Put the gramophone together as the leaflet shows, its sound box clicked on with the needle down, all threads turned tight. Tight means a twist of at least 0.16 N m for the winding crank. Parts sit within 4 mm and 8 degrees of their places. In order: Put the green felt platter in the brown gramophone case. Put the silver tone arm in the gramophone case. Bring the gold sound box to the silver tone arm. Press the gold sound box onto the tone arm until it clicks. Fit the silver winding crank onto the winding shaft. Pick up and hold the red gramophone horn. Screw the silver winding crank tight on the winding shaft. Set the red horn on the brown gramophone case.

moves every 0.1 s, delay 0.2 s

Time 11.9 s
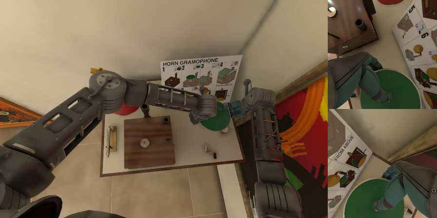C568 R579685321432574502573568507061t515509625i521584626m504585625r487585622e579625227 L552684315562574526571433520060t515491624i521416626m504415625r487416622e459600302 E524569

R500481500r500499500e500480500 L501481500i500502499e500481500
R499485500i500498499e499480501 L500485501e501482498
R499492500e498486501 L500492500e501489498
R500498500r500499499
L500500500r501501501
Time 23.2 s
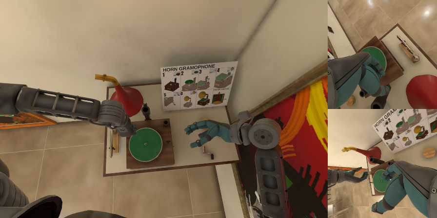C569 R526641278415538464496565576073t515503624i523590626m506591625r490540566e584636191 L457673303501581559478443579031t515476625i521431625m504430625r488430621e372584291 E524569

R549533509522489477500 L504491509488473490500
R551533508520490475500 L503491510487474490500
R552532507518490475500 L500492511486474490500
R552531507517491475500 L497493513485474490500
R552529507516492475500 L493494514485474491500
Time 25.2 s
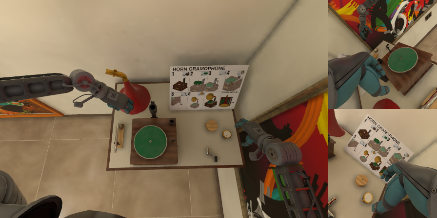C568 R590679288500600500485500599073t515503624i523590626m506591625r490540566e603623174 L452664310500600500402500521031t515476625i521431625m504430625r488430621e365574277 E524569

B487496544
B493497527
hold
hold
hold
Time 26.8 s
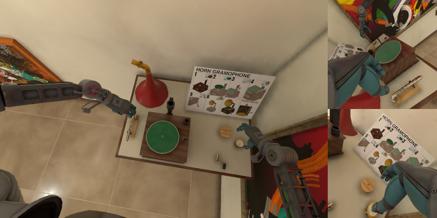C569 R604701286500600499487501599073t515503624i523590626m506591625r490540566e602629177 L456687314500600500403500524031t515476625i521431625m504430625r488430621e372586284 E524569

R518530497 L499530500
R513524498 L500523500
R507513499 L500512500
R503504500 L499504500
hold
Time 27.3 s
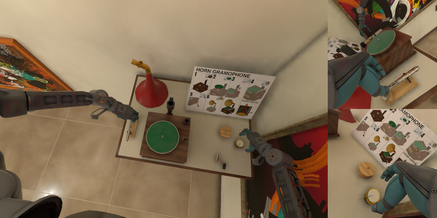C569 R615720285500600500487500599073t515503624i523590626m506591625r490540566e600632184 L456705314500600500403500524031t515476625i521431625m504430625r488430621e378596287 E524569

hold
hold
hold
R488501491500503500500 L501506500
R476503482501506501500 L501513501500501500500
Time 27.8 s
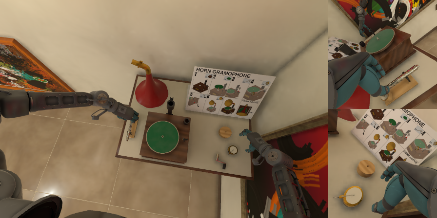C569 R616721285500600500487500599073t515503624i523590626m506591625r490540566e599632184 L456706314500600500403500524031t515476625i521431625m504430625r488430621e378596287 E524569

R471509478501507501500 L500518499
R474513482500506500500 L501518500
R483518490500504500500 L501517501
R495523496 L500515500
R500523500 L500511501
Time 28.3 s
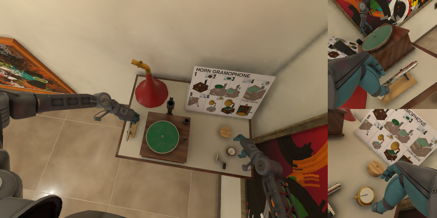C569 R605724277500600500496500600073t515503624i523590626m506591625r490540566e595634174 L456713314500600500403500525031t515476625i521431625m504430625r488430621e381601288 E524569

R500519501 L500509501
R500512500 L500505500
hold
hold
hold
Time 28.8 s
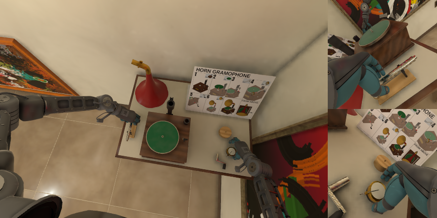C569 R603734276500600500498500600073t515503624i523590626m506591625r490540566e592637178 L457719314500600500403500525031t515476625i521431625m504430625r488430621e384605288 E524569

R500485500
R499471499
R496469496
R491476493
R492486494 L499500500500500501500
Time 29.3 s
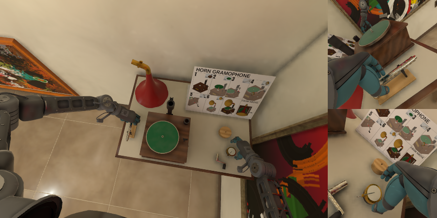C569 R603725275500600500498500600073t515503624i523590626m506591625r490540566e594635172 L457719314500600500403500525031t515476625i521431625m504430625r488430621e384605288 E524569

L500500500
R500500500500501500500
hold
hold
R501510500
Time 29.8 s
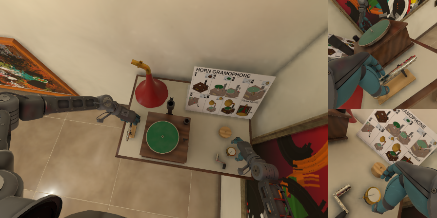C569 R601722274500600500499500600073t515503624i523590626m506591625r490540566e594634169 L457719314499600500403499525031t515476625i521431625m504430625r488430621e384605288 E524569

R500519501499499499500
R499523501
R500522501
R501519499
R500514500
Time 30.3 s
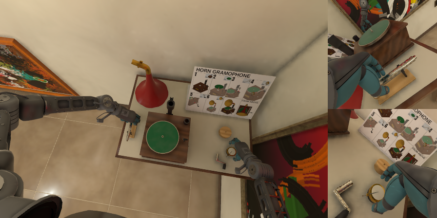C569 R601729274501600499498501600073t515503624i523590626m506591625r490540566e592636172 L457719314499600500403499525031t515476625i521431625m504430625r488430621e384605288 E524569

R500508500
hold
hold
hold
Rt500506500i500496499m500495500 Lt500494500i500504500m500505500r500504500
hold
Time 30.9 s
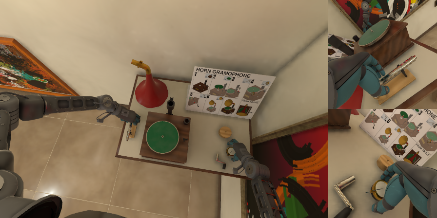C569 R601735274501600500498501600073t515503624i523590626m506591625r490540566e591637175 L457719314499600500403499525031t515476625i521431625m504430625r488430621e384605288 E524569

Rt500506500i500495500m500495500 Lt500494500i500504500m500505500r500504500
Rt500505500i500494500m500495500 Lt500495500i500504500m500505500r500504500
Rt500505500i500494500m500495500 Lt500495500i500504500m500505500r500504500
Rt500505500i500495500m500495500 Lt500495500i500504500m500505500r500504500
Rt500504500i500495500m500495500 Lt500495500i500504500m500505500r500504500
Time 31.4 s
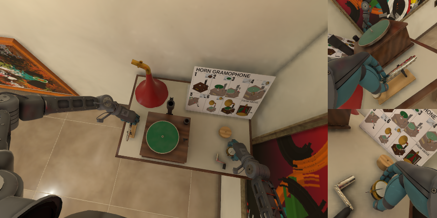C569 R601734274501600499498501600058t515510624i523583625m506584625r490540566e591637175 L457719314499600500403499525017t515469625i521436625m504437625r488435621e384605288 E524569

Rt500504500i500495500m500495500 Lt501494498i500502499m500501499r500506500
Rt500504500i500495500m500495500 Lt502484494i500507497m500504498
Rt500499500i500501500m500495500 Lt503474489i500513495m500507496
Rt500504500i500499500m500499500 Lt503473488i499515494m500508496r500504499
Rt501516498i500493499m500495498r500500497 Li499515494m501509496
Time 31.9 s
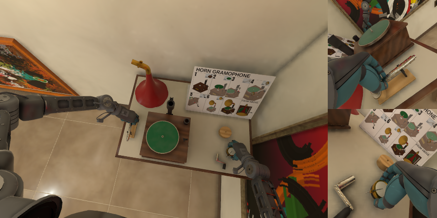C569 R601734274501600499498501600048t515514624i523577625m506577625r490540566e591637175 L456719314499600500403499525011t515465624i521438625m504440625r488442622e384605288 E524569

Rt502527495i499488498m500490497 Lr501505498
Rt502529493i499486497m499487496r500500497 Li500515495
Rt502529493i498484497m499485496r500500497 Lt502474489
Rr500500497
Rr500500497
Rr500500497
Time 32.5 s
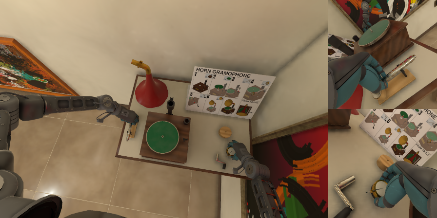C569 R601735274501600499498501600044t515517624i524576625m506576625r490540563e591637175 L456719314499600500403499525010t516465624i521439625m505440625r488442621e384605288 E524569

hold
R500498500r500501497 L500498500
R498485499501500500500 L500488500
R495469498502499500500 L500477500
R485457493505498498500r499501499 L500471500
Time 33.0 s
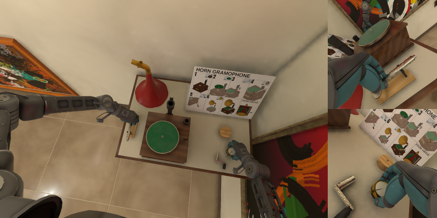C569 R601734274501600499498501600044t515516624i523576625m506575625r490541557e592637174 L457718314499600500403499525010t516465624i521439625m505440625r488442621e383603288 E524569

R475450488509497495500 L502468499
R466449483511496494500 L507465492
R462450483513495493500e477494452 L515461486
R459452482514494492500e470494454 L522458481
R457454481515494492500e465492456 L525456477
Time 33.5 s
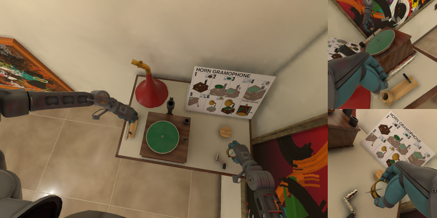C569 R592711269507599512493489599044t515516624i523576625m506575625r489542556e590633156 L458703312499600500403499525010t516465624i521439625m505440625r488443621e378595287 E524569

R455457481518493491500 L529456476499500499500
R452463481520492489500 L532458476
R451474483522492488500 L537463476
R452486485523491487500 L543469478e516503516
R454495487523491487500 L550478482
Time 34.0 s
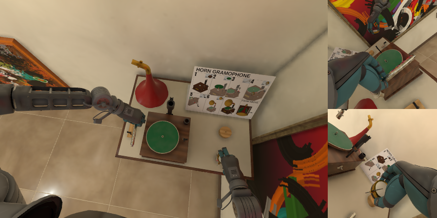C569 R569687261519588542477462590044t515516624i523576625m506575625r489542556e570628133 L472680301500600500403500525010t516465624i521439625m505441625r488443621e374587287 E524569

R457501489523491487500 L554488486
R459506491524491488500 L556498489
R462510493524491488500 L557504494e549523524
R467514498523491487500 L556510502e551522520
R471518502523490487500 L553515509t500474489m500508497r500503499e551520515
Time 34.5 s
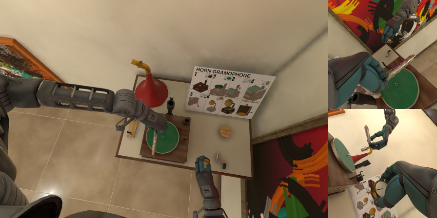C569 R544683255527556578452437561044t515516624i523576625m506575625r489542556e548625126 L499670291500600500403500525010t516465624i521439625m505441625r488443621e390594298 E524569

R477520506522491488500 L547517514e546517510
R482520508520492490500 L541517516e540513507
R486518508516493492500 L532515515
R491513507512495493500e510517529 L525511512
R495507503507497496500 L514506506
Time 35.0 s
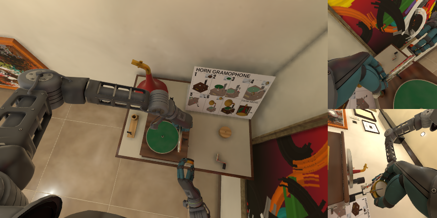C569 R529691257520512597430433523044t515516624i523576625m506575625r489542556e544638141 L526678296500600499403500525010t516465624i521439625m504440625r488443621e416604306 E524569

L504502502
hold
R500500501499500500500
hold
hold
